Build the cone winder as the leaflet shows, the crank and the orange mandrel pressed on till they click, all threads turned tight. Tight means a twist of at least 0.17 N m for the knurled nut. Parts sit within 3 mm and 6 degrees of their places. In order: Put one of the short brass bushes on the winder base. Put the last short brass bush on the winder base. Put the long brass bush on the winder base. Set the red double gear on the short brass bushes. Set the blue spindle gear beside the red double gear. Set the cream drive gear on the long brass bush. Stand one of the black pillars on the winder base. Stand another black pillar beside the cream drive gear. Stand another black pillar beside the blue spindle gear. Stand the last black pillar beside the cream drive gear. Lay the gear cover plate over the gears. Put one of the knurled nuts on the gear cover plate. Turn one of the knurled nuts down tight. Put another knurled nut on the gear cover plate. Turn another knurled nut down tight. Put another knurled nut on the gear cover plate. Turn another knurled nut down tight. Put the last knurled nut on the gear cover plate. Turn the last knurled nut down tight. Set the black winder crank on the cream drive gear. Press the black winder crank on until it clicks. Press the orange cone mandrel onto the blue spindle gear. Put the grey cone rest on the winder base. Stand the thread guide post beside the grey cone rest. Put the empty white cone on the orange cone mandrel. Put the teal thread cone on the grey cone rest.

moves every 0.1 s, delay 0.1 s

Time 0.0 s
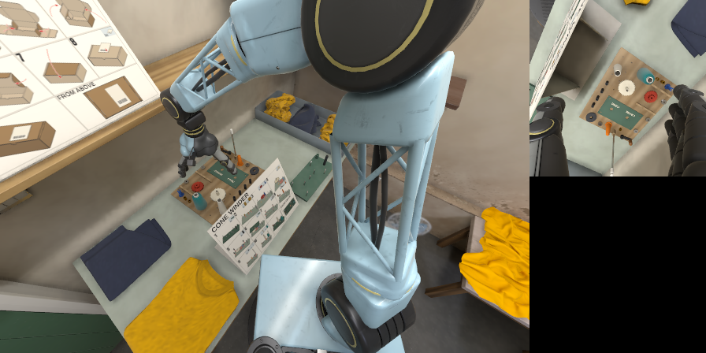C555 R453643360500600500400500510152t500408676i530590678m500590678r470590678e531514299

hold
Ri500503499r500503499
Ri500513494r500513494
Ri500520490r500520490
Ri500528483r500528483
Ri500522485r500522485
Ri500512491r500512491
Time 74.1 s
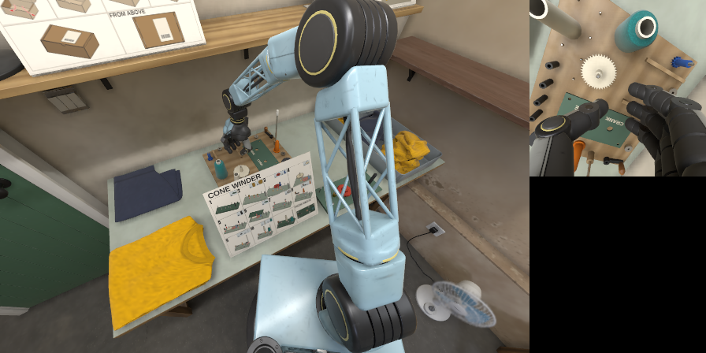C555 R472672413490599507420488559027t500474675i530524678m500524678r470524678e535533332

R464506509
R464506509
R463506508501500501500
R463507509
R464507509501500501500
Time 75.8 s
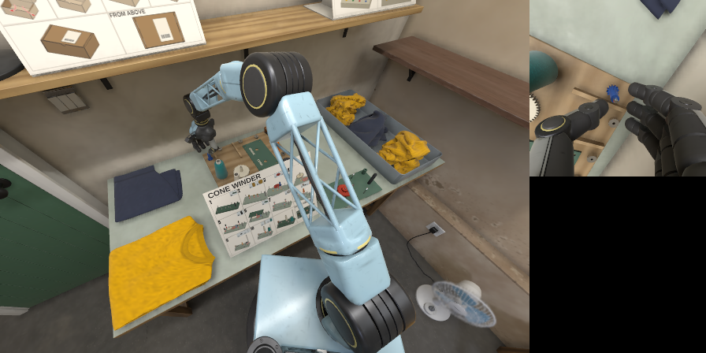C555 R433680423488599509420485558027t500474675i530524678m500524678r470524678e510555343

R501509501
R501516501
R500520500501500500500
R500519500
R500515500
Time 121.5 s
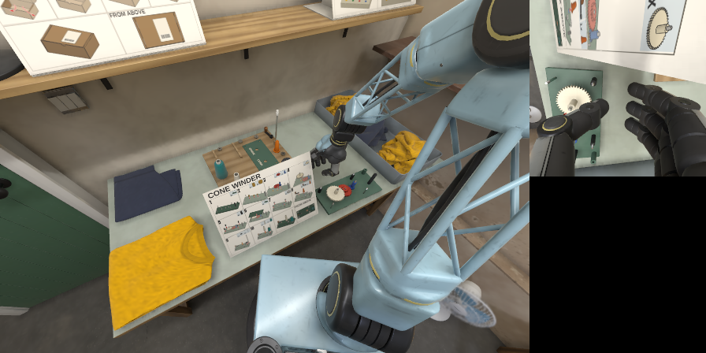C555 R566664381494599513455486588025t500475676i530523678m500523679r470523678e569510295

R464487533500489500500
R459497530500490500500
R455504526500490500500
R453512518500491501500
R453518509500492501500
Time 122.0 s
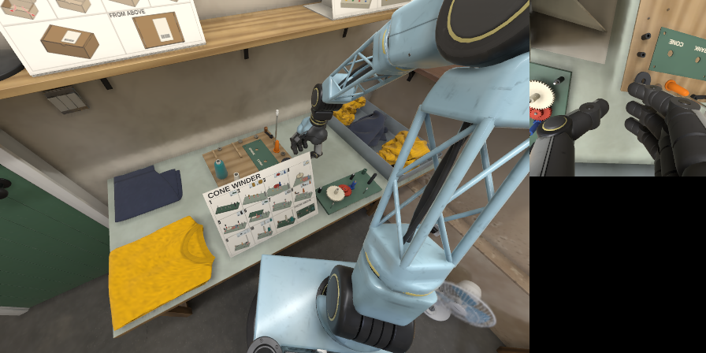C555 R547659397492599511439487578025t500475676i530523678m500523679r470523678e566513304

R453524501501492501500
R453528496501493500500
R458531492501494500500
R463532491500495500500
R472529492500496501500
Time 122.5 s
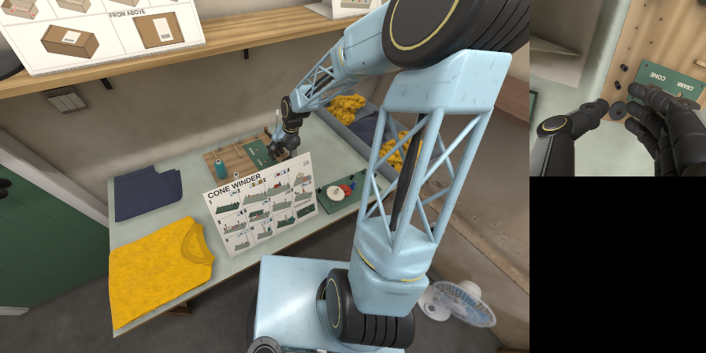C555 R523672398491599510429487569025t500475676i530523678m500523679r470523678e558520317

R480526494500497501500
R488522496501498501500
R492518497
R496513499
R499508500500500500500
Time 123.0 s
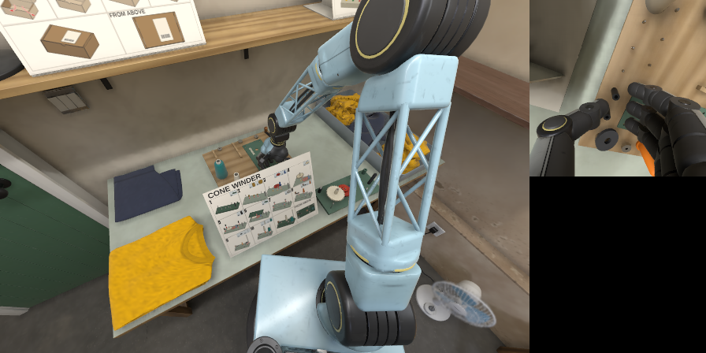C555 R513685395489599509426486565025t500475676i530523678m500523679r470523678e553525325

hold
R500501499
hold
hold
R500505500
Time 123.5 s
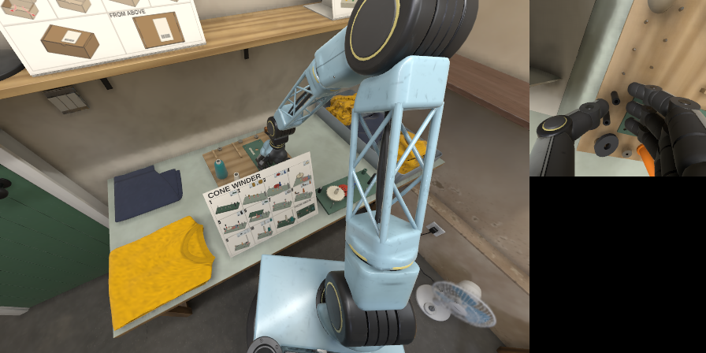C555 R513687395489599509426486565025t500475676i530523678m500523679r470523678e552526327

R500509500
R500513500
R500512500
R500509500
R500505500
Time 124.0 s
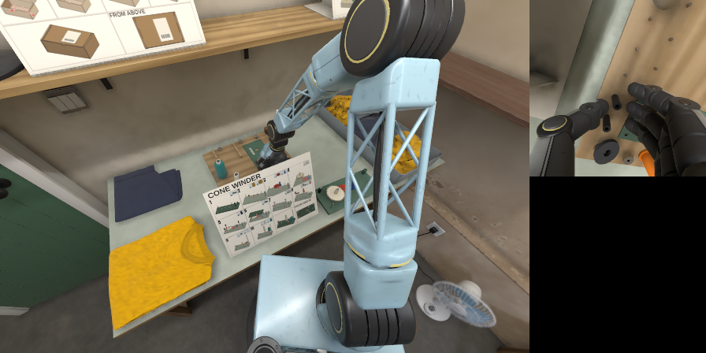C555 R513691395489599509426486565025t500475676i530523678m500523679r470523678e551529330

R501502500
hold
hold
Rt500503500i500498500m500497500r500498500
Rt500506500i500495500m500494500r500495500
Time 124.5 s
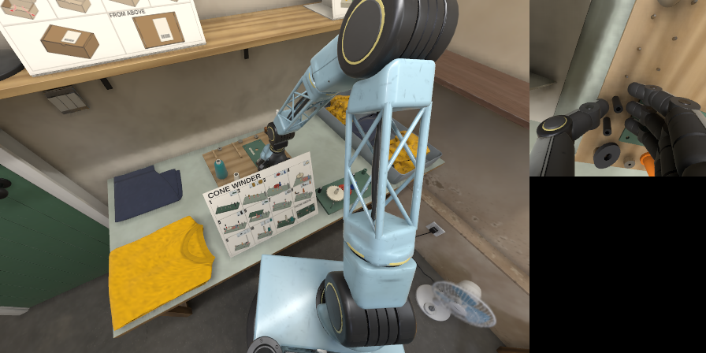C555 R513693395489599509426486565025t500475676i530523678m500523679r470523678e551530331

Ri500495500
Rt500506500i500494500m500494500r500495500
Rt500505500i500495500r500495500
Rt500503499i500498500m500497499r500499500
Rt500505498i500498499m500496498r500498499
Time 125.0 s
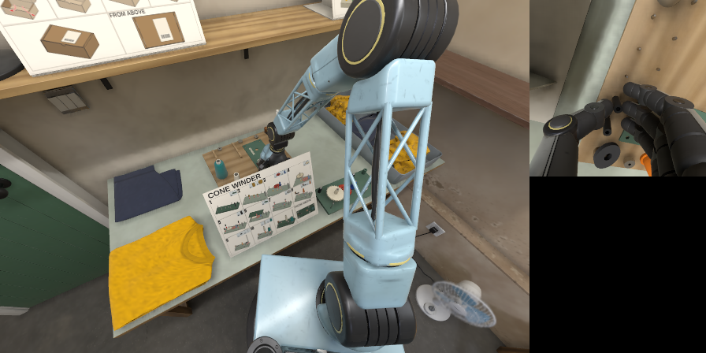C555 R513693395489599509426486565011t500482676i530516678m500516679r470516678e551530331

Rt500506498i500498499m500495498r500498499
R500499500t500506498i500497499r500497499
R500497500
R500492500
R502484501m500494498
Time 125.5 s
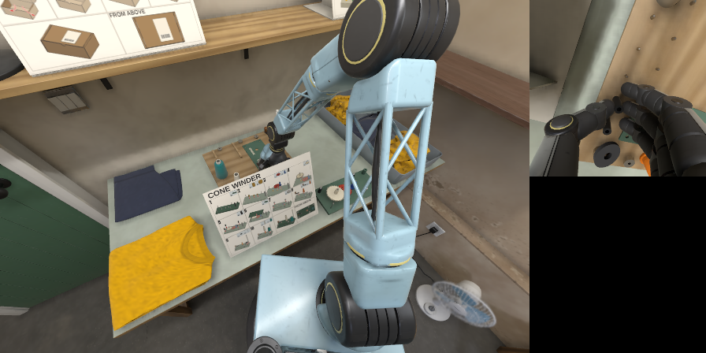C555 R513692395489599509426486565009t500484675i530513677m500516679r470514677e551529330

R507478502
R520476505
R534478510
R547484513
R552489515
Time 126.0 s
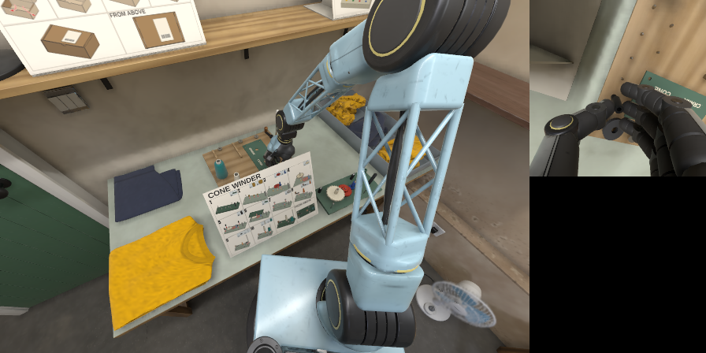C555 R523681398490599510426486565009t500484675i530513677m500516679r470513677e557524324

R554493516
R555494516
R556495515
R556494514
R556495511
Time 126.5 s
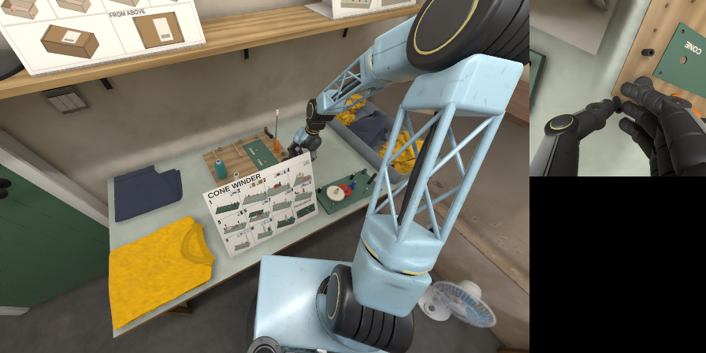C555 R551678405489599509426486565009t500484675i530513677m500516679r470513677e574525322

R556494506
R556494497
R555494489
R552494480
R549494473
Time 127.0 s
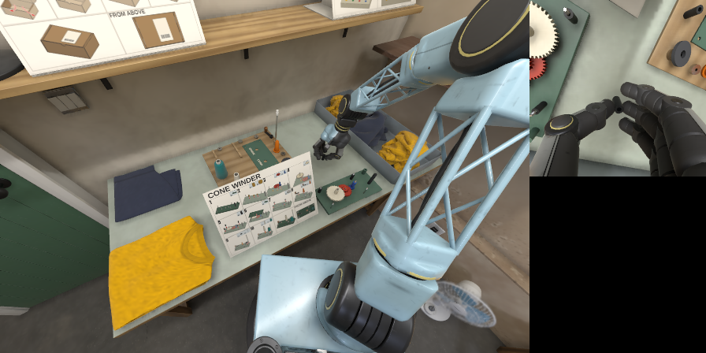C555 R580675404489599509426486565009t500484675i530513677m500516679r470513677e588525318

R545494466
R543495462
R541495461
R541495460
R541496461
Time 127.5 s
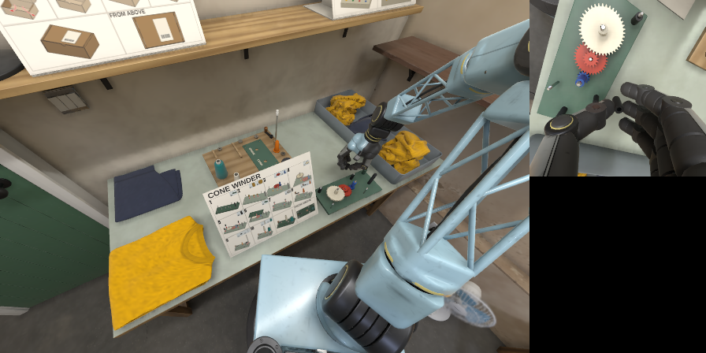C555 R603672386489599510426486565009t500484675i530512677m500516679r470513677e596520303

R541498461
R535502466
R528506473
R519511482
R511513490
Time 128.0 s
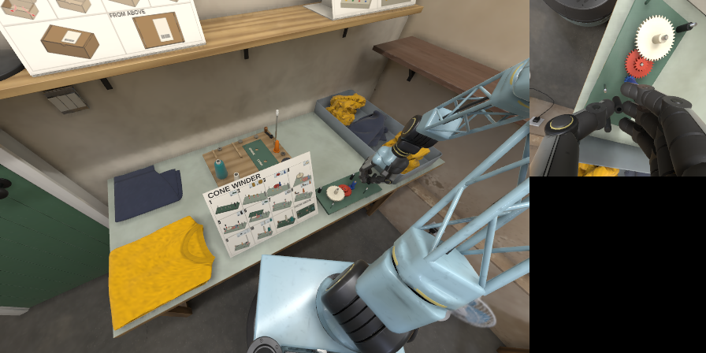C555 R621673369489599509426486565009t500484675i530512677m500516679r470513677e602517291

R505511496
R501506499
R500502500
hold
hold
hold
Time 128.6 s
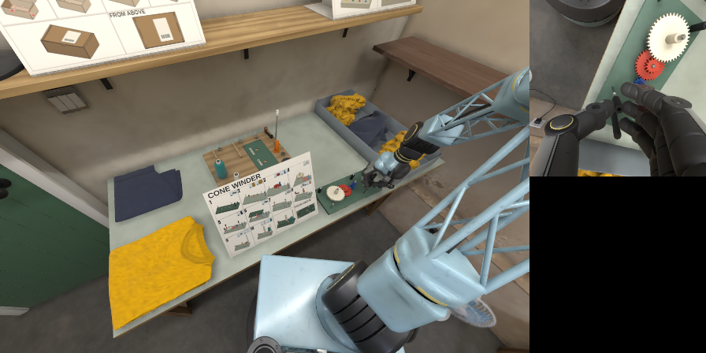C555 R623677367490599509426486565009t500484675i530512677m500516679r470513677e605519292

R499503499
R499506498501500501500
R499507498
R500506499
R500505500
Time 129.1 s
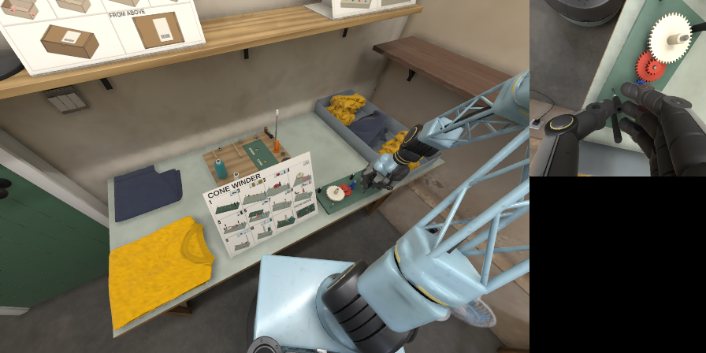C555 R622679366489599510426485565009t500484675i530512677m500516679r470513677e606519293

R500505500
R500506500
R500507500
R500510500
R500513500
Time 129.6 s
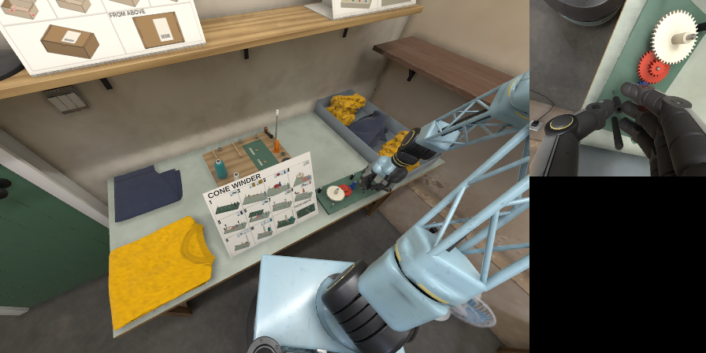C555 R623682366489599510426485565009t500484675i530512677m500516679r470513677e608521294

R500516500
R500517500
R500515500
R500512500t500504499m500493498
R500507500
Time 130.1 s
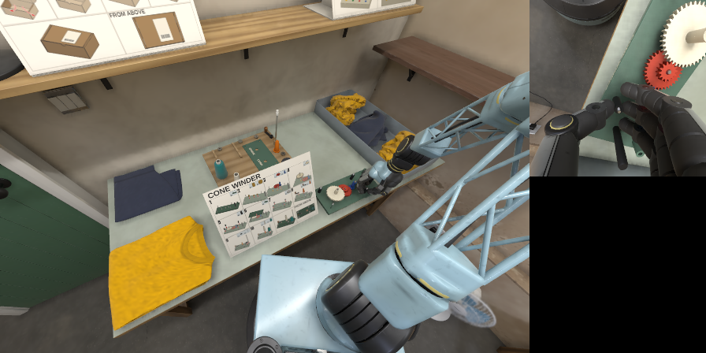C555 R623690366489599510426485565009t500484675i530512677m500516679r470513677e612525299

R500504499
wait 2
Rt500503499
Rm500494498
Rt500502499m500495498
Rt500501500m500498500
Rt500499500m500501500
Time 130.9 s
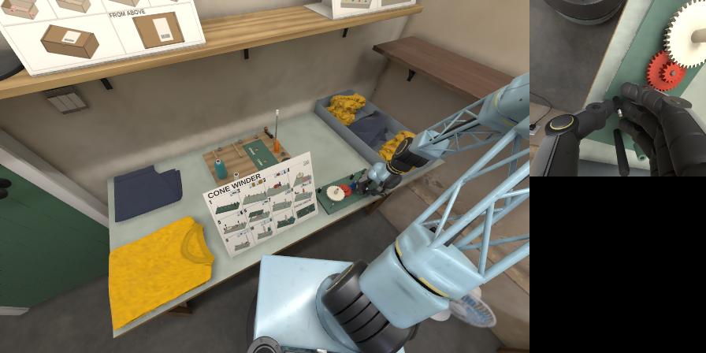C555 R623692366489599510426485565009t500484676i530512677m500516679r470513677e613526300

Ri500501500r500501500
Rt500499500i500502500m500501500r500502500
Rt500499500m500501500
Rt500496500i500504500m500503500r500504500
Rt500495500i500505500m500504500r500504500
hold
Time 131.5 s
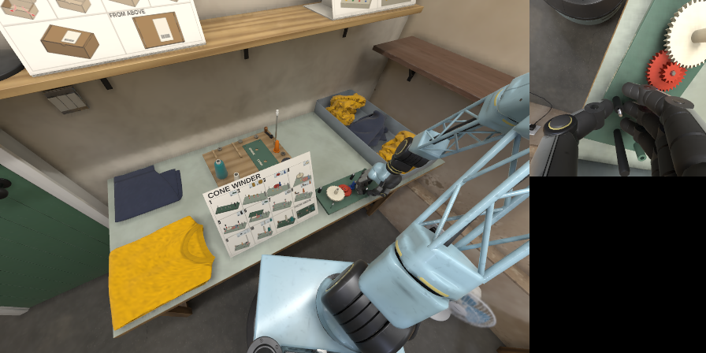C555 R623692366489599510426485565015t500481676i530515677m500519679r470516677e613526300

Ri500504501r500503501
R500498500m500500499
R500492500
R499483500t500499500i500502500m500500499r500502500
R498472501t500497500i500503500m500502500r500503500
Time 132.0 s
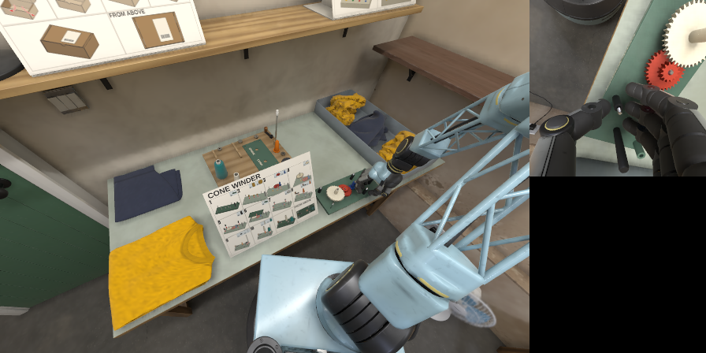C555 R623690366489599510426485565020t500477676i530520678m500521678r470520678e612525299

R495465504r500503500
R484465511
R471470519
R460482525
R456494528
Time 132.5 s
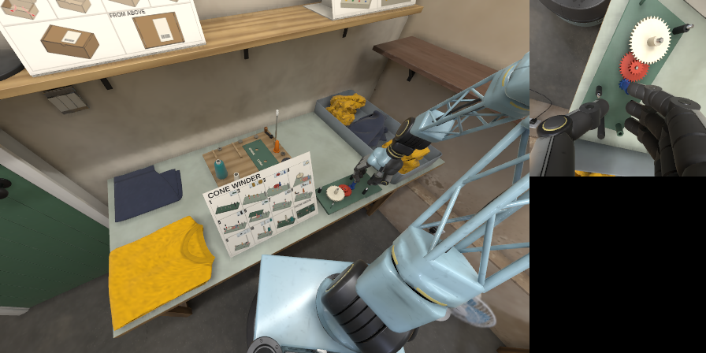C555 R614674372489599510426485565025t500475676i530523678m500522678r470523678e602518293

R454503529
R454506529
R454507529500500500500
R454507529
R454507530
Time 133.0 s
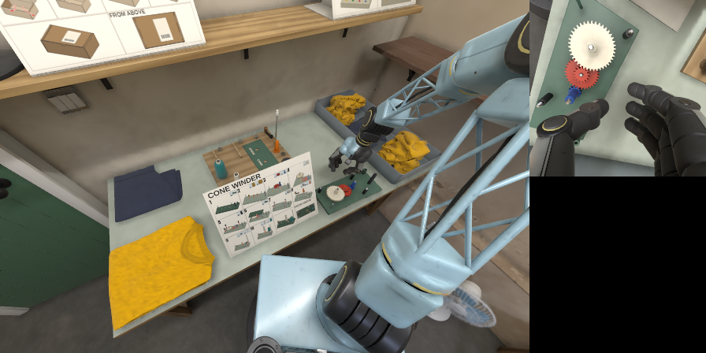C555 R591675387489599509426486565025t500475676i530523678m500522678r470523678e593519304

R454507529
R454507528
R453508527
R452507524
R450508519
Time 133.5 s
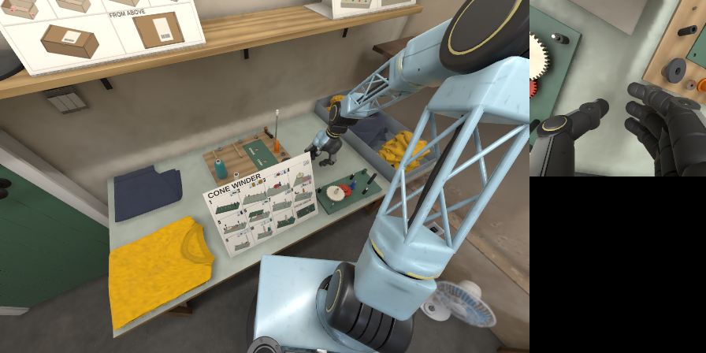C555 R567679402489599509426486565025t500475676i530523678m500522678r470523678e584524318

R448507513
R447507505
R447506497
R449506489
R455506487500500500500
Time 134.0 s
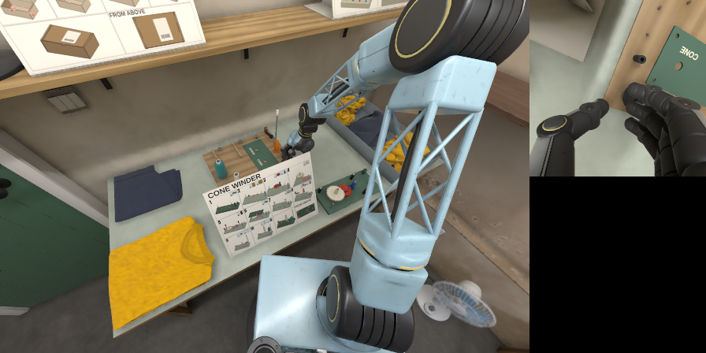C555 R539683406489599509426486565025t500475676i530523678m500522678r470523678e570527327

R463505488
R473505491
R481506493
R488505495
R494504498
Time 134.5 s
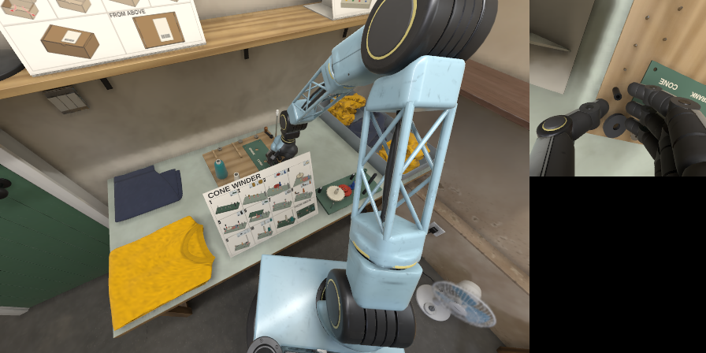C555 R524686401489599509426486565025t500475676i530523678m500522678r470523678e559527328

R498502499
hold
hold
hold
R500504500
R500509500
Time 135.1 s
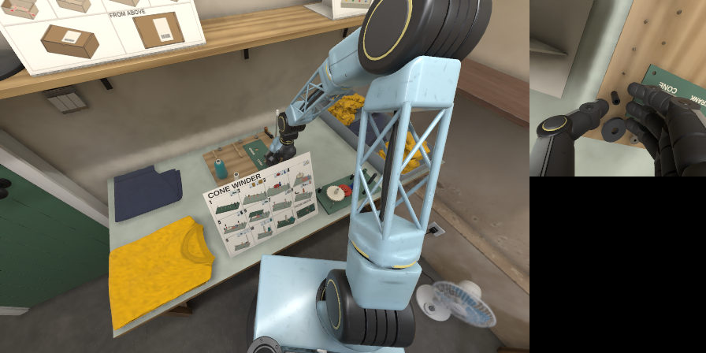C555 R523687400489599509426486565025t500475676i530523678m500522678r470523678e558528328

R500513500
R500513500
R500509500
R500505500
hold
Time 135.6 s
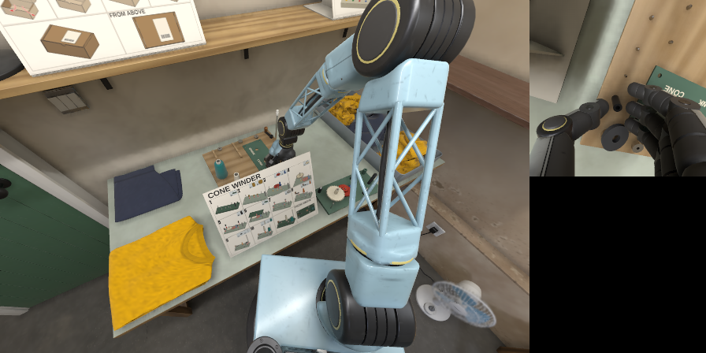C555 R523692400489599509426486565025t500475676i530523678m500522678r470523678e558530332

hold
Rt500502500i500498500m500498500r500499500
Rt500506500i500495500m500495500r500495500
Rm500495500
Rt500506500i500495500m500495500r500495500
Rt500505500i500495500m500495500r500495500
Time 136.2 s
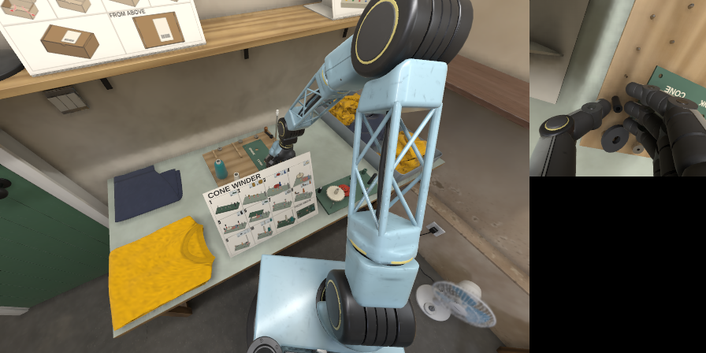C555 R523693400489599509426486565017t500478676i530519678m500519678r470519678e557531332

Rt500502499i500499500m500499500r500499500
Rt500505498i500498499m500497499r500498499
Rt500506498i500498499r500498499
Rm500496498
R500497500
